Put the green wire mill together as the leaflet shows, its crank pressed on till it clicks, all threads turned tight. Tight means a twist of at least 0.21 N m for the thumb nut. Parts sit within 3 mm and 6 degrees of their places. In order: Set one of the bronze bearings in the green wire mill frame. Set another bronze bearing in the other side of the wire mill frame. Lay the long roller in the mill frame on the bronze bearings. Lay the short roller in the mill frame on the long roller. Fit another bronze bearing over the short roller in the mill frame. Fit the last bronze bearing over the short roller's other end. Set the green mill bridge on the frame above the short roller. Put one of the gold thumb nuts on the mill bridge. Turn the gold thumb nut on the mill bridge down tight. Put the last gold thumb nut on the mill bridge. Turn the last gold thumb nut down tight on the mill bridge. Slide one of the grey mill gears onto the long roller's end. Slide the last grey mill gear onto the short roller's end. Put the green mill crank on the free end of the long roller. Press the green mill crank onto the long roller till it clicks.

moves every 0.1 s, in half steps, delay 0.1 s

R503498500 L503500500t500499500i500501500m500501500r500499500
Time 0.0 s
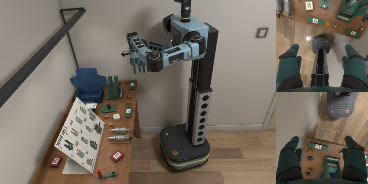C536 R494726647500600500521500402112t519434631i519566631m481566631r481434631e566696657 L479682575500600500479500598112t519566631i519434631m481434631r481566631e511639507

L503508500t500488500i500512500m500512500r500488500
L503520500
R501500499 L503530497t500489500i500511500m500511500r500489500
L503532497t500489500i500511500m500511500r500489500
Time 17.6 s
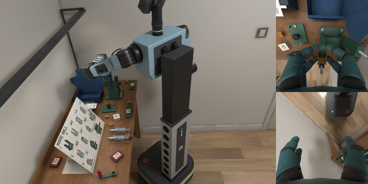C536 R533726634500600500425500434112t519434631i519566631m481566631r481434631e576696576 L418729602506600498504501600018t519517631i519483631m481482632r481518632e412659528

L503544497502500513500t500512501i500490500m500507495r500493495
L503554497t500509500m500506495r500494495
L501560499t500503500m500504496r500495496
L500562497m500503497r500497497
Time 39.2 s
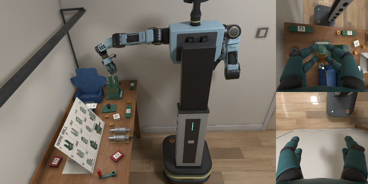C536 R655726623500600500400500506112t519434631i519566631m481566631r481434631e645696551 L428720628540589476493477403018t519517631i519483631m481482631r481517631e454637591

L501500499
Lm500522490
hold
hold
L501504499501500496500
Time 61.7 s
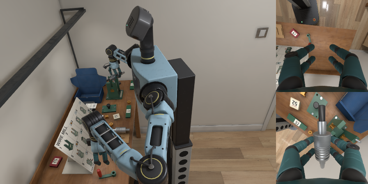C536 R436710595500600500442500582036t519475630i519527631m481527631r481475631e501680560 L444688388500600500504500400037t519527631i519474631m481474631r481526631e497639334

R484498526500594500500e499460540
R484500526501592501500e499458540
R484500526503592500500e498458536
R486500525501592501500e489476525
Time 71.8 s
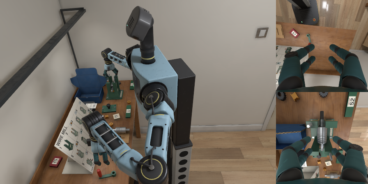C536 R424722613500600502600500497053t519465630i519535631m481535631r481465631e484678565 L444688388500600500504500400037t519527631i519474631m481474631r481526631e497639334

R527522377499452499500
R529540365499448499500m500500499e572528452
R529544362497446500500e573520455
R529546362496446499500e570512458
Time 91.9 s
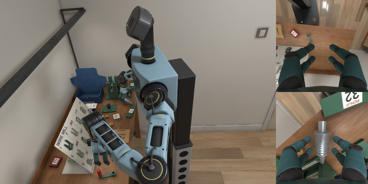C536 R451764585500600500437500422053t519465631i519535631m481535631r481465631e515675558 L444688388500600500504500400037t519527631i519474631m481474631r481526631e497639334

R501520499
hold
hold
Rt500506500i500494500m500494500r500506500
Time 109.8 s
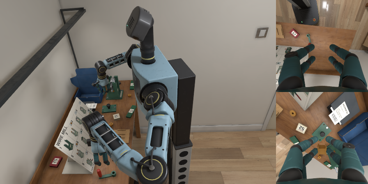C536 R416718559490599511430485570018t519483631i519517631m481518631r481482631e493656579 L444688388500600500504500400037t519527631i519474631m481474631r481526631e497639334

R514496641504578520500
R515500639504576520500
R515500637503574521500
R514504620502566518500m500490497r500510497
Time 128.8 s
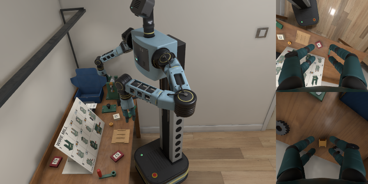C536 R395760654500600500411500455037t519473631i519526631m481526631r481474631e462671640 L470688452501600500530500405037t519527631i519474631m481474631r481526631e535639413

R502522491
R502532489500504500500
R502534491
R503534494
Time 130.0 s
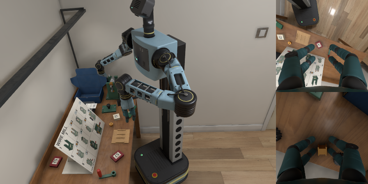C536 R395768652500600500410500457029t519478631i519523631m481522631r481477631e459675636 L470688452501600500530500405037t519527631i519474631m481474631r481526631e535639413

Rt500505500i500495500m500495500r500505500
Rt500504499i500493498m500494498r500506498
Rt500512495i500480492m500480492r500520492
Rt500519490i500470484m500469483r500531483
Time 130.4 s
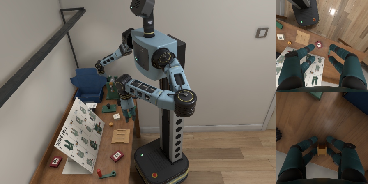C536 R395768652500600500410500457019t519482631i519518631m481519631r481481631e459675636 L470688452501600500530500405037t519527631i519474631m481474631r481526631e535639413

Rt500517492i500475486m500470484r500530484
Rt500492504i500512506m500499501r500501501
hold
Rt500491504i500514506
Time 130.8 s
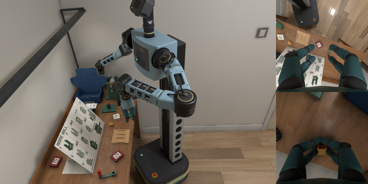C536 R395769652500600500410500457000t519489628i519506627m481518631r481481631e459675636 L470688452501600500530500405037t519527631i519474631m481474631r481526631e535639413

hold
Rt500499501i500503501r500503500
Ri500501500m500497499r500504499
R500488500m500496499
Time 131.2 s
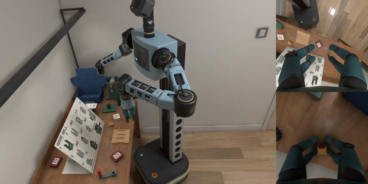C536 R395768652500600500410500457018t519483631i519517631m481519632r481481632e459675636 L470688452501600500530500405037t519527631i519474631m481474631r481526631e535639413

R500468500r500505499
R503444500500498500500
R507424498497492500500m500495499
R512402495496484499500r500506498
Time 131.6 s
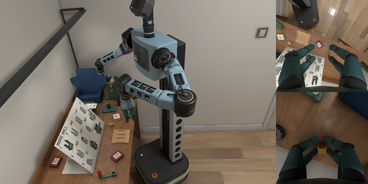C536 R395763652500600500410500456017t519483631i519517631m481519632r481481632e461673638 L470688452501600500530500405037t519527631i519474631m481474631r481526631e535639413

R516382491493474499500m500494498
R519364488491466498500
R520356486490462496500r500506498
R522352485490460496500m500493498
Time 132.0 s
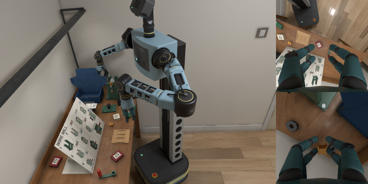C536 R397743651501600496417499444017t519483631i519517631m481519632r481482632e468664645 L470688452501600500530500405037t519527631i519474631m481474631r481526631e535639413

R522350485490460496500r500507497e532478512
R522350485490460496500e526486507
R522352487488460495500m500492497
R522352487488460495500r500507497
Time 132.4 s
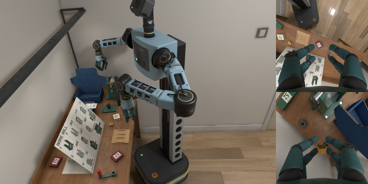C536 R400718648503600491432496426017t519483631i519517631m481519632r481482631e475659648 L470688452501600500530500405037t519527631i519474631m481474631r481526631e535639413

R522352487488460495500r500508497
R534366477490460496500m500492497
R555392463489460498500
R578436449487460496500m500491497
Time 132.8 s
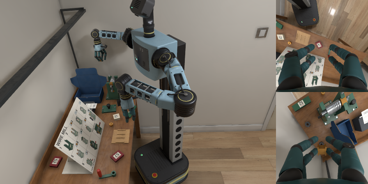C536 R405695645508599487451492413017t519483631i519517631m481518631r481482631e475656650 L470688452501600500530500405037t519527631i519474631m481474631r481526631e535639413

R594484439486460498500r500509497e566518486
R593534441486460498500e578522479
R578576449484462499500e578522476
R561604458486464501500m500490497r500510497
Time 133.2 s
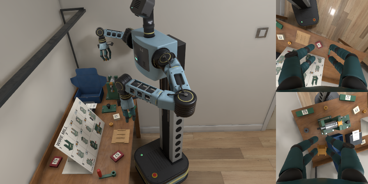C536 R419693636512598483472487405017t519483631i519517631m481518631r481482631e485658648 L470688452501600500530500405037t519527631i519474631m481474631r481526631e535640413

R551614467486466501500r500510498
R540604474487472502500r500511498
R530586481490480502500
R519568488494488500500m500490497r500511497
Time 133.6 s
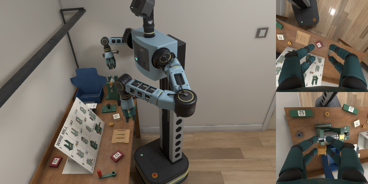C536 R428713630515596477491478403017t519483631i519517631m481518631r481482632e496662643 L470688452501600500530500405037t519527631i519474631m481474631r481526631e535639413

R511552494m500489497
R505536497r500512496
R503520500
R501508501501500501500
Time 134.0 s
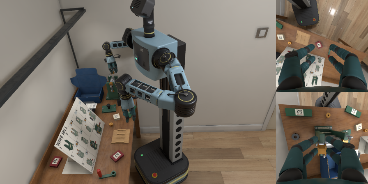C536 R429720629516596476494477403017t519483631i519517631m481518632r481482632e496663642 L470688452500600500530500405037t519527631i519474631m481474631r481526631e535639413

Rm500488496r500512495
hold
hold
Rr500513495
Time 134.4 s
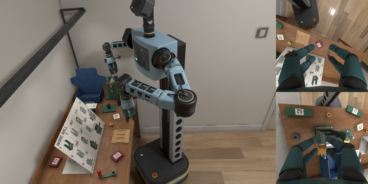C536 R429721629516596477494478403017t519483631i519517631m481518632r481482632e496663642 L470688452501600500530500405037t519527631i519474631m481474631r481526631e535639413

R501500499
R503506494503500500500m500487495
R501512490e498516490
R501514493r500513495e499524486
R501514496501502499500e501524484
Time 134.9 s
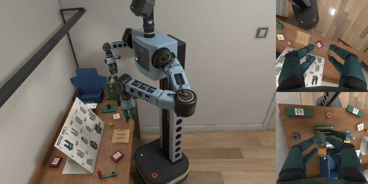C536 R429722628516596478494479403017t519483631i519517631m481518631r481482631e496663642 L470688452500600500530500405037t519527631i519474631m481474631r481526631e535639413

R501512499e499516489
R501508499m500486495r500514495
R499506499
R497502497501500501500r500514494
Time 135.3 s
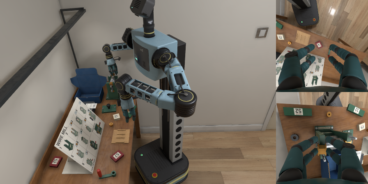C536 R429724628516596478493479402017t519483631i519517631m481518631r481482631e496667640 L470688452500600500530500405037t519527631i519474631m481474631r481526631e535639413

R497502495506500505500
R500502492513500509500
R504504490521500516500
R508504491527498518500m500485494r500515494e538508478
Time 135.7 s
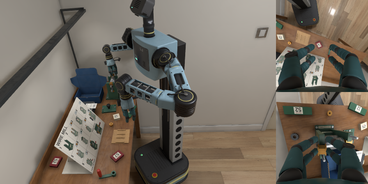C536 R428725627514597481493482402017t519483631i519517631m481518631r481482631e496667639 L470688452501600500530500405037t519527631i519474631m481474631r481526631e535639413

R509506492528498520500e542520465
R508506494527500518500e540526458
R505508497519500515500r500515495e530524463
R504508498e521518470
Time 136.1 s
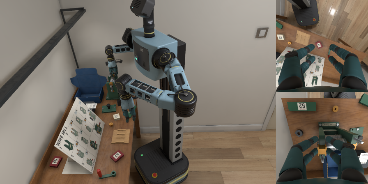C536 R429726626504600497495497400017t519483631i519517631m481518631r481482631e503669635 L470688452501600500530500405037t519527631i519474631m481474631r481526631e535639413

R503506500504500504500m500484494e510512482
Rr500516494
hold
R501502501
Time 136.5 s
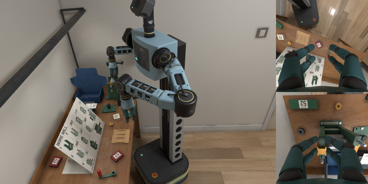C536 R429727626500600501495501400017t519483631i519517631m481517631r481482631e505671631 L470689452500600500530500405037t519527631i519474631m481474631r481526631e535639413

Rr500517494
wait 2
R501490501m500484494
R501480501r500518494
R501472501
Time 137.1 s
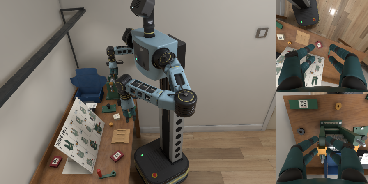C536 R429726626500600501495501400017t519483631i519517631m481518631r481482631e505671631 L470689452500600500530500405037t519527631i519474631m481474631r481526631e535639413

R501470501
R503478500
Rr500518493
hold
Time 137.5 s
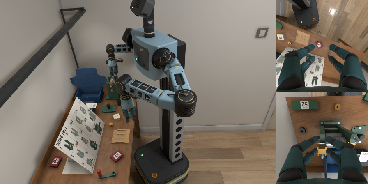C536 R429722626500600501495501400017t519483631i519517631m481518631r481482632e505671632 L470688452500600500530500405037t519527631i519474631m481474631r481526631e535639413

Rm500483494r500519493
hold
Rr500519492
hold
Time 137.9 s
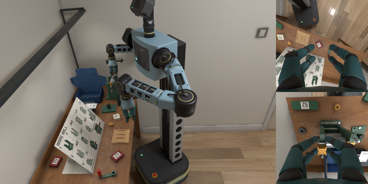C536 R429722626500600501495501400017t519483631i519517631m481518631r481483632e505671632 L470688452500600500530500405037t519527631i519474631m481474631r481526631e535639413

Rm500482493
R500496503494500497500
R497492506484500491500
R498488509475500486500
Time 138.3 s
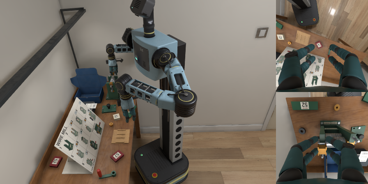C536 R429722626501600500495500400017t519483631i519517631m481518632r481483631e505671632 L470688452500600500530500405037t519527631i519474631m481474631r481526631e535639413

R496486510469500480500m500481492
R496490510471500482500
R496498507475500486500
R497508506482500490500m500480492
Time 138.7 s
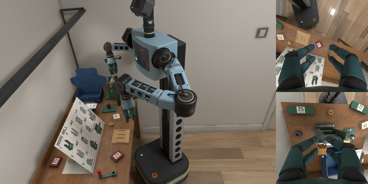C536 R429720627511598483494484401017t519483631i519517631m481518631r481483631e500672634 L470688452500600500530500405037t519527631i519474631m481474631r481526631e535639413

R500516503r500519492
R501516501
hold
R503504500
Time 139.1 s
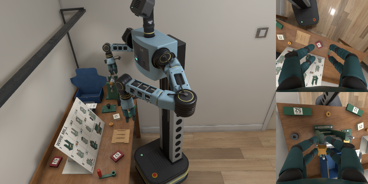C536 R428722628515596478493478403017t519483631i519517631m481518631r481483631e497673635 L470688452500600500530500405037t519527631i519474631m481474631r481526631e535639413

hold
Rm500479491
hold
Rr500519491
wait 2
R501504501499500499500
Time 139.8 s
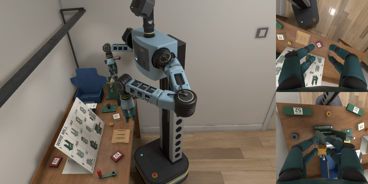C536 R428723628515596478493479403017t519483631i519517631m481518631r481483631e497673635 L470688452500600500530500405037t519527631i519474631m481474631r481526631e535639413

R502508504m500478490
R502510504497500500500
R501510501
R501506499r500520492
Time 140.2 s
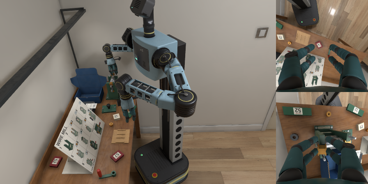C536 R429724628515596477493478403017t519483631i519517631m481517631r481482631e497673635 L470688452500600500530500405037t519527631i519474631m481474631r481526631e535639413

R498502496
R497500495506500503500
R498500493512500508500
R502504491521500513500r500521491
